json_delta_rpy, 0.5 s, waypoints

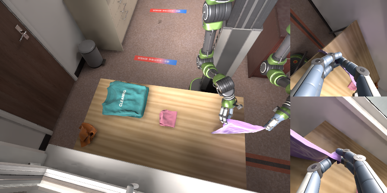R 564 -58 1018, 79 0 -61, 40 -76 51, 0, tips 0 -5 145, 12 1 147, -12 3 147. L 563 166 1034, 43 -20 -88, 64 -62 45, 0, tips 0 4 146, 12 -1 146, -12 -2 147. Base. Camera 943 -348 2022, -41 -20 -89, -22 97 -11

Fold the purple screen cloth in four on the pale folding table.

{"right": {"position": {"x": -21.2, "y": 3.8, "z": 19.8}, "rotation": {"roll": -0.3, "pitch": -2.4, "yaw": 0.1}, "thumb": {"thumb_x": 0.0, "thumb_y": 12.8, "thumb_z": -5.8}, "index": {"index_x": 0.0, "index_y": -9.3, "index_z": -4.8}, "middle": {"middle_x": 0.0, "middle_y": -10.3, "middle_z": -4.9}}, "left": {"position": {"x": -20.5, "y": 2.8, "z": 33.6}, "rotation": {"roll": 0.0, "pitch": 0.4, "yaw": -0.1}, "thumb": {"thumb_x": 0.0, "thumb_y": -12.0, "thumb_z": -6.0}, "index": {"index_x": 0.0, "index_y": 8.4, "index_z": -4.1}, "middle": {"middle_x": 0.0, "middle_y": 10.1, "middle_z": -5.0}}, "base": {"forward": 0.2, "left": -0.7, "turn_left": 0.0}}
